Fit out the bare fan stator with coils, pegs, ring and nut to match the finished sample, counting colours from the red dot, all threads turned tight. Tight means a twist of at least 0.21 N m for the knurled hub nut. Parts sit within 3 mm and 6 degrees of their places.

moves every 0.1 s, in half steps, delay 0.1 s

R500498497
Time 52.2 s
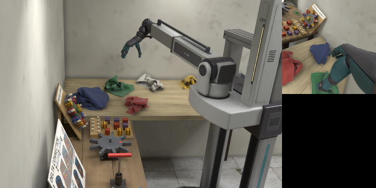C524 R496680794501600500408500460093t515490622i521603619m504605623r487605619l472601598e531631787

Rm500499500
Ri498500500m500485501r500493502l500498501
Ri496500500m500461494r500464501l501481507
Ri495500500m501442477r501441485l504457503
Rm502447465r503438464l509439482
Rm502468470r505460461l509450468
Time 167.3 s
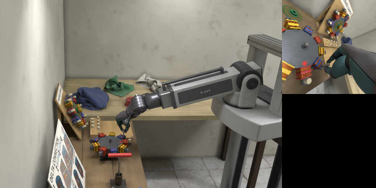C524 R493729636516596521422500563000t515540621i516562622m507532570r492529564l483531556e532672614

R499504502
R500504500
R498504499
R497504500
hold
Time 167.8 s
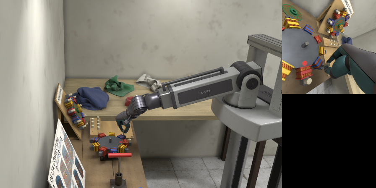C524 R493730636516596521422500563000t515540621i516562622m507532570r492529564l483531556e532673614

hold
hold
R500508500t503513495i502486496
R501516498
R498518499
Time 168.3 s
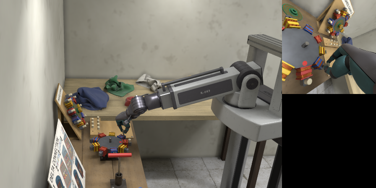C524 R494731637516596521422500563000t516540621i516562622m507532570r492529564l483531556e532674614

R498514499
R500508500
hold
hold
hold
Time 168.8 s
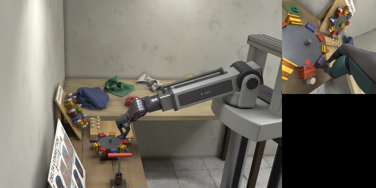C524 R494733636516596521422500563000t516539622i516562622m507532570r492529564l483531556e532676614

R497502500t501507498i501493499r500500499
Rt499500500i500501500r500500501l499500500
Rt500499500r499500500l499500500
Rr500500499l501500500
Rt500499500i500501500r500500499l501500500
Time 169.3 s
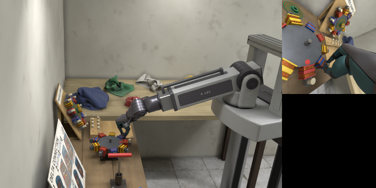C524 R494733636516596521422500563000t516537622i516563622m507532570r492529564l482531556e532676614

hold
Rt500495500i500506500m500500501r500500501l500500501
R498500499t500489500i500512500m500500503r500501507l500500506
Rt499488500i499511500m500502511r500501506l500500505
Rm500501508l500501507
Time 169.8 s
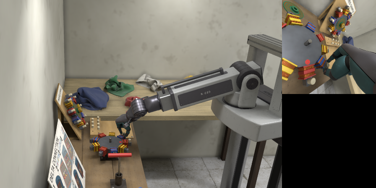C524 R494733636516596521422500563009t516528622i516573623m507532574r492529569l482531560e532676614

Rm500501508r499502508l500501507
R499496502t500502500m499503509r499502508l500502509
R499482502i500497500l500501507
R493468505500496500500t500503500
R473472522500488500500
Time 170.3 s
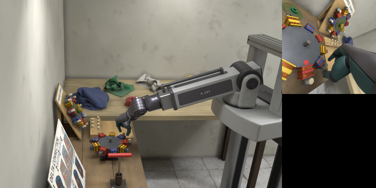C524 R493730637516596521422499562012t515527622i515574623m506536586r491532578l482532570e532673615

R453484544500480500500i500497500
R435500558500472500500
R430512564500470500500
R429520566500468500500i500498500
R429524566500468500500
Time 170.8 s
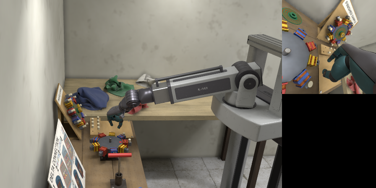C524 R478730651512596523409501542011t515528622i516571623m506536587r491532579l482532570e522673630

R429528566502468501500
R432532565502470501500i500498500
R438532558502472501500
R446528549500476500500
R461524537499480502500t500504499m500500499r500499499
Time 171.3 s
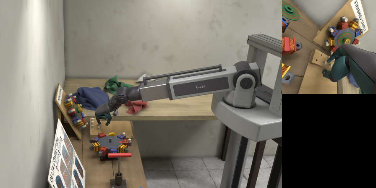C524 R461737667506596526402501517009t515528622i516568623m506536587r491532579l482532570e509680648

R474520525500486503500t500509497i500494499m500499497r500499496l501500498
R487512510t499500500i499500500m501500500r500500499l500500501
R496506502500498500500t500501500i500499500m500500501r500500499l500500501
R500502500t501504499i501496499m500499498r500499498l500500499
Rt500497501i500501500m500500501r500499500l500501501
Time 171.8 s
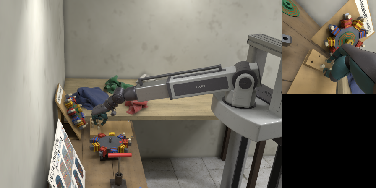C524 R458740670504597526401501511003t515532621i516566622m506536586r491531578l482532570e507683653

hold
R498506499m500501502r500500501
R498514499i500501500
R498522499
R498524499
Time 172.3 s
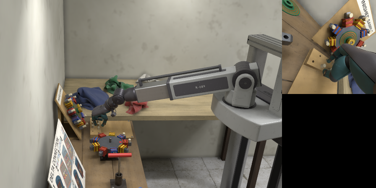C524 R458743670504597526401501511008t515529622i516567622m506536587r491531578l482533570e507685653

R498520499
R498514499
hold
hold
hold
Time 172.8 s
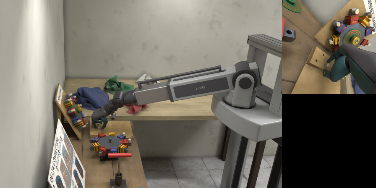C524 R458746670503597526401501511008t515529622i516566622m506536587r491531578l482533570e507688653

Rt500505500i499502501
Rt500506500i499501501
Rt500506500i500499500
Rt500505500i500495500
Rt500504500
Rt500504500
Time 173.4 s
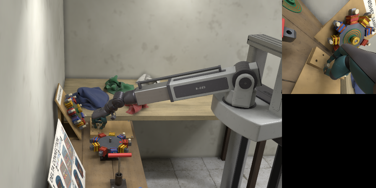C524 R458746670503597526401501511000t515536622i515564622m506536587r491531578l482533570e507688653

Rt500504500i500497500
Rt500505499i501495499
Rt500501499i500499500
Rt501506497i501494499m500499498r500500498l501500500
Rt502512495i502489498m500498496r500499496l501499497
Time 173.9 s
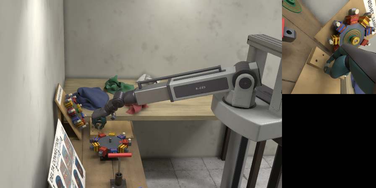C524 R458746670503597526401501511000t515538622i516563622m506536587r491531578l482533570e507688653

Rt502515494i502485496m500498496l502499496
Rm500498496r500499496
Rt502516494i502486496m500498496r500499496l502500496
Rm500498496r500499496l501499496
Rm500498496r500499496l501499496
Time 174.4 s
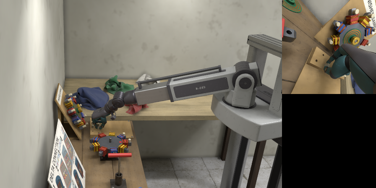C524 R458746670503597526401501511000t515539622i516561622m506534582r492530573l483531564e507688653

R500494500m500499496r500499496l501499496
R500486500m501499496r500499496l501500496
R498480499m501499496r500499496
R498474499m501499496r500499496l500500498
R498468499i502485496m500499496r500500496l500500498
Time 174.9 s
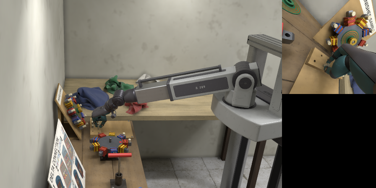C524 R458742670503597526401501511000t515539622i516561622m507533578r492528568l484531558e507684653

R500464500m500499496
R504464493m500499496r500500497
R515464479500498500500i502486496m500499496r500500497
R530466458500494500500
R549468436500492500500m500500497r500501498
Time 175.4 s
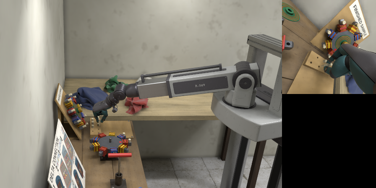C524 R461733666503597526400500509000t515539622i516561622m507532572r492528565l483531556e511676649

R557472423500490500500
R561476421501490498500
R558482426501490498500
R551488433498492499500
R538498449498494499500
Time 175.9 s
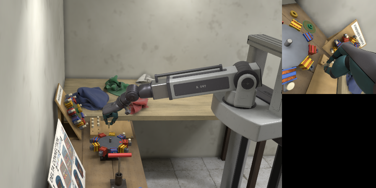C524 R476727646501596527400500501000t515539622i516561622m507532571r492529565l483531556e527670635

R521508468498496499500
R509512484
hold
hold
hold
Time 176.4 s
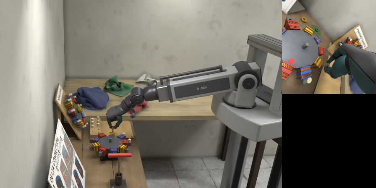C524 R479728642500596526400501499000t515539622i516561622m507532571r492529565l483531556e530671632

R497504503
R496506505
R495506503
R496506502
hold
R497504500
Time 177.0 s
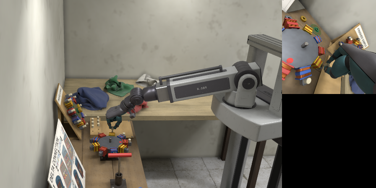C524 R479729643501596526400501499000t515539622i516561622m507532571r492529565l483531556e530672632

R497504500
hold
R500502500
hold
hold
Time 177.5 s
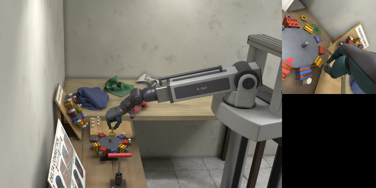C524 R479730643501596526400501499000t515539622i516561622m507532571r492529565l483531556e530673632

hold
R498508499
R498516499
R498518499
R498516499
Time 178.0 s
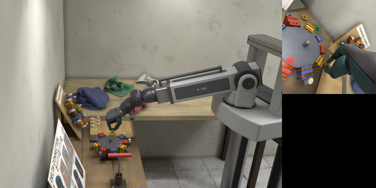C524 R479732643501597526400501499000t515539622i516561622m507532571r492529565l483531556e529675632

hold
R499504502
R499500502
hold
Rt502512495i502489497m500500499
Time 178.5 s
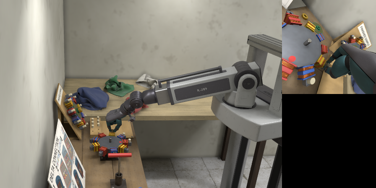C524 R479734643501597526400501499000t515539622i516561622m507532571r492529565l483531556e529676632

R498502499t501504498i501496499m500500499r500500499
Rt500499500i500501500m500500501r500500501
Rm500500501r499500500
Rt500499500r500500499
Rt500499500i500501500r500500499
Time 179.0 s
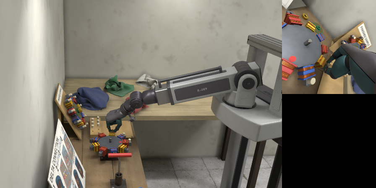C524 R479734643501596526400501499000t515537622i516563622m507532571r492528565l483531556e529676632

Rt500497500i499503501
Rt500491500i499507501m500501503r500500503l500500502
Rt500488500i499510501m500502506r499501506l499500508
Ri500507500m500501506l499500507
Ri500503500m499502510l499501510
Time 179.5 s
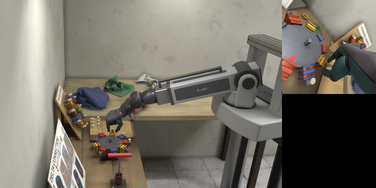C524 R479734643501596526400501499012t515526622i515572623m507534576r492529571l482530562e529676632

Ri500499500m499502508r500501503
R497496500t500503500i500497500m499502509r500502506l500502507
R496482502500498500500
R491470508t501509498i501493499m500500502r500501502l501501502
R473480529500494500500t500501500i500497500m500501501r500500501l500501501
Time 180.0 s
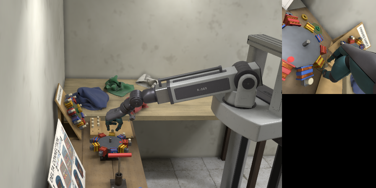C524 R478730644500597526400501498009t515528622i515569623m506536587r492531577l482532570e529673633

R449500551500490500500t500503499i500495499m500500499
R433516567500486500500t500507498i500492499m500499497r500499497l501500498
R428522573500486500500t500498500i500501500m500501500r499500500l501500501
R428524576502486501500m500501501
R431526573502486501500m500501502r500500501
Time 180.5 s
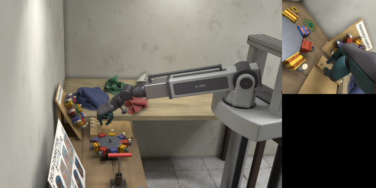C524 R462734660498597526401501487005t515531621i516565623m506536586r491531578l482532570e514677650

R437526565500486500500
R445526556500488500500
R461522540502490501500
R474518525502494501500
R487510512
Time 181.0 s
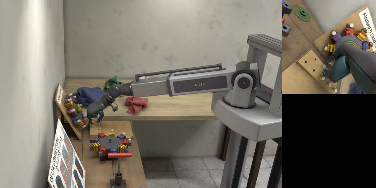C524 R450740673495597526403501477009t515528622i516567623m506537587r492531578l482532571e501683664

R495504503
hold
hold
hold
R498508499500498500500
R498514499
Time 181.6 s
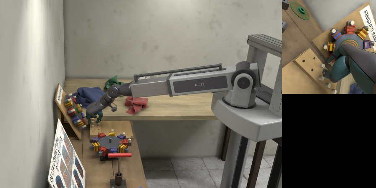C524 R449741674495596526403501476009t515528622i516567623m506537587r492531578l482532571e501684664

R498520499
R498524499
R498522499
R500514500
R500506500
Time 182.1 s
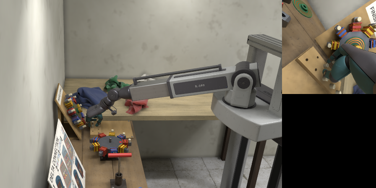C524 R449746674494596526403501476009t515528622i516567623m506537587r492531578l482532571e500688665

hold
R498500499
hold
Rt500501500
Rt500505501i500497500
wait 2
Rt500506500i500497500
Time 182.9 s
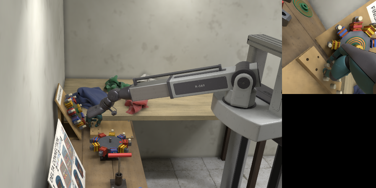C524 R449746674494596526403501476003t515532623i516565623m506536587r492531578l482532571e500688665

Ri501495499
Rt500505499
Rt500505499i500496499
Rt500503498i499502500
Rt501509496i500496499m500499497r500499497l501500498
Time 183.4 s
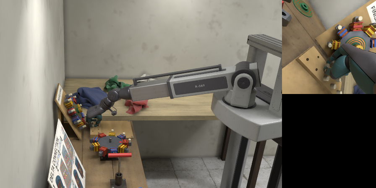C524 R449746674494596526403501476000t515537622i516562622m506536587r492531578l482532571e500688665

Rt502513495i502489498m500498496r500499496l502499496
Ri502486497m500498496r500499496
Rt501510496m500498496r500499496l502499496
Rt500508498i501490498m501498496r500499496l501499496
Rt500505498i501496499m501499496r500499496l501499496
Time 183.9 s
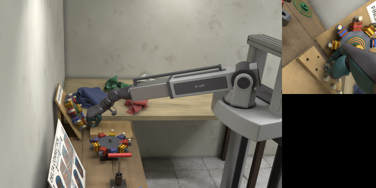C524 R449746674494596526403501476000t515538622i516560622m506534581r492530573l483531565e500688665

Rt500506498m501499496r500499496l501500497
R498498499m500499496r500499496l501500498
R498490499m500499496r500499496
R500484500i500496499m500500496l500501499
R500476500
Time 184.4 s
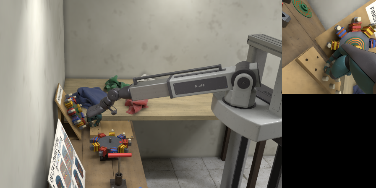C524 R449744674494596526403501476000t515537622i516561622m507533575r492528569l483530561e500686665

R500472500
R498468499
R501464496500498500500
R507462480500492500500
R516464459500484500500
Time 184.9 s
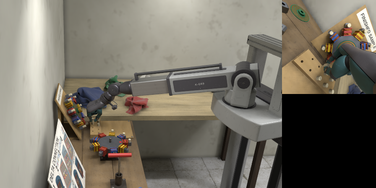C524 R450736673494597525404501474000t515537622i516561622m507533574r492528568l483531560e502679664

R528466432500474500500
R539470410500466500500i501495499r500501498
R543474400500462500500t500509497i501493498m500500499l501500499
R542480397498462499500t500510497i501492498m500499497r500500497l501500498
R538486409498466499500t501511496i502490497r500500496
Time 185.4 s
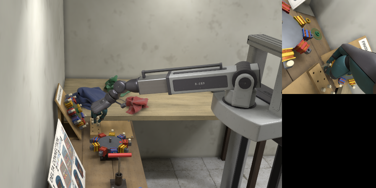C524 R459728650486596523415501447000t515538622i516561622m507533573r492529567l483531559e511672652

R530492424498472499500t502512496i502488497
R520504449498480499500t502513495i502486496m500500498l500500499
R510512472498488499500r499500497
R505510488t501510496i501488497
R501506496t501506498i501493499
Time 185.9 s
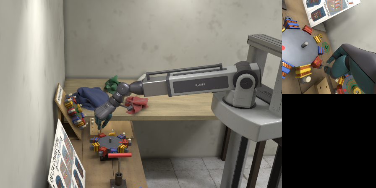C524 R464728638483597520425501434000t515539622i516561622m507532570r492529564l483531557e514672645

R498502499t501504499i501495499m500500501r500501499l501500501
Rm500500502r500501500l501500502
Rm500500503l501500503
R496502499t500506498r500501501
R494504498
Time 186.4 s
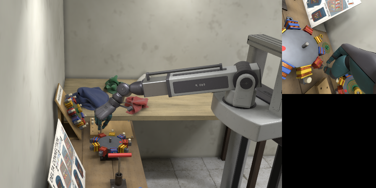C524 R464728638484597520425501434000t515537622i516561622m507532573r492529565l483531558e514672645

R494506498
R496506499
R497506500
R497504500
R498504499
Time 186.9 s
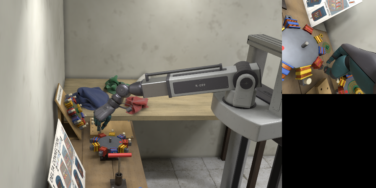C524 R463730638484597520425501434000t515537622i516561622m507532573r492530566l483531559e513674645

R498504499
hold
hold
hold
R500508500
R500516500
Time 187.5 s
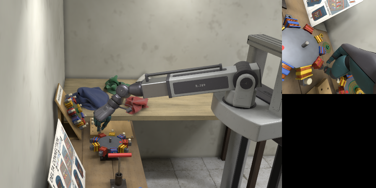C524 R463730638484597520425501434000t515537622i516561622m507532573r492530566l483531559e513674645

R498518499
R498514499
R498508499
hold
hold
